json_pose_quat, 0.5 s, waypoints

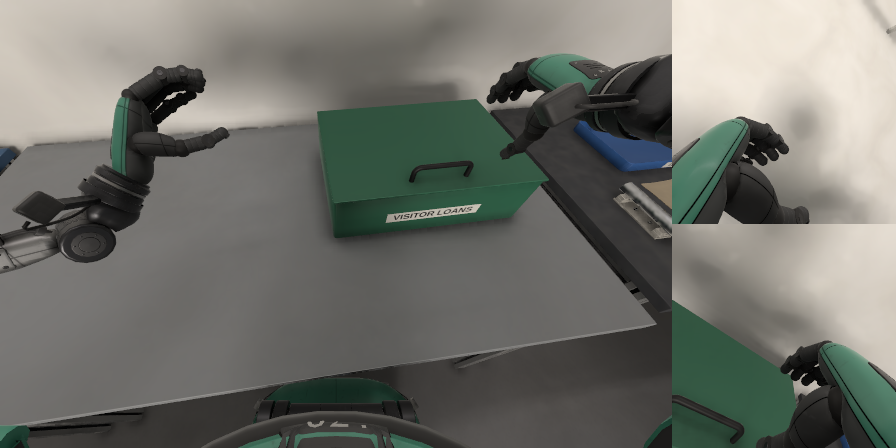R 485 -248 254, 44 2 -90, 90 5 44, 75, tips 15 2 125, 21 92 126, 4 92 125, -13 93 122, -27 95 107. L 473 177 286, 49 -87 0, -67 -38 -64, 62, tips 15 -8 124, 21 -85 125, 4 -85 125, -12 -86 121, -28 -88 109. Base. Head 0 46. Camera 140 0 472, 59 0 -81, 0 -100 0
{"right": {"position": [0.485, -0.248, 0.254], "rotation": [0.157, 0.668, 0.709, 0.164], "gripper": 0.075, "thumb": [0.015, 0.002, 0.125], "index": [0.021, 0.092, 0.126], "middle": [0.004, 0.092, 0.125], "ring": [-0.013, 0.093, 0.122], "little": [-0.027, 0.095, 0.107]}, "left": {"position": [0.473, 0.177, 0.286], "rotation": [0.130, 0.452, -0.542, 0.697], "gripper": 0.062, "thumb": [0.015, -0.008, 0.124], "index": [0.021, -0.085, 0.125], "middle": [0.004, -0.085, 0.125], "ring": [-0.012, -0.086, 0.121], "little": [-0.028, -0.088, 0.109]}, "base": [0.000, 0.000, 0.000], "head": [0.001, 0.798]}

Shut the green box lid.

{"right": {"position": [0.488, -0.290, 0.288], "rotation": [0.193, 0.679, 0.681, 0.197], "gripper": 0.096, "thumb": [0.015, -0.009, 0.125], "index": [0.021, 0.102, 0.126], "middle": [0.004, 0.102, 0.125], "ring": [-0.013, 0.103, 0.122], "little": [-0.028, 0.103, 0.103]}, "left": {"rotation": [0.127, 0.452, -0.542, 0.697], "ring": [-0.012, -0.087, 0.121], "little": [-0.028, -0.087, 0.109]}, "base": [0.000, -0.001, 0.000], "head": [0.001, 0.796]}
